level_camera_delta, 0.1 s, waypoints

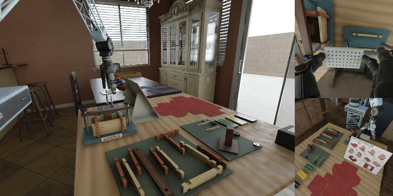R -245 214 952, 5 100 1, -42 1 91, 112, tips 0 -69 176, 30 105 171, 0 66 178, -30 105 171. Base. Camera 439, -1 29 96, 100 4 0

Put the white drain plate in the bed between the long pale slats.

R459502569501500499485t500504500i500500500m500494500r500500500 B500500500
